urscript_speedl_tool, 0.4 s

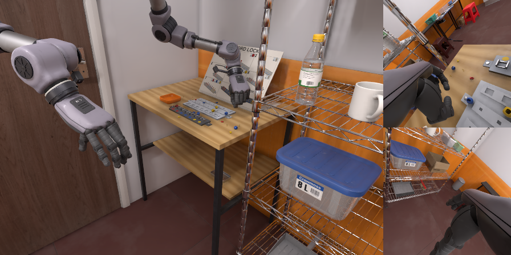R -205 303 478, 0 100 0, 94 0 -35, 96, tips 15 -12 123, 26 105 124, 5 106 125, -16 106 122, -40 102 103. L 188 418 1020, 0 100 0, -23 0 97, 4, tips 15 -33 109, 22 -60 110, 5 -43 74, -11 -40 66, -27 -38 59. Base. Camera 1273, 0 45 89, 100 1 0

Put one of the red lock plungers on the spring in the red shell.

speedl(in_tool([0.000, 0.000, 0.000, 0.00, 0.00, 0.00]), a=5) # right
rq_move(0) # right
set_thumb([0.000, 0.000, 0.000]) # right
set_index([0.000, 0.000, 0.000]) # right
set_middle([0.000, 0.000, 0.000]) # right
set_ring([0.000, 0.000, 0.000]) # right
set_little([0.000, 0.000, 0.000]) # right
speedl(in_tool([0.068, -0.044, 0.008, 0.00, -0.01, 0.60]), a=5) # left
rq_move(243) # left
set_thumb([0.000, 0.000, 0.000]) # left
set_index([0.000, 0.000, 0.000]) # left
set_middle([0.000, 0.000, 0.000]) # left
set_ring([0.000, 0.000, 0.000]) # left
set_little([0.000, 0.000, 0.000]) # left
set_base([0.000, 0.000, 0.000])
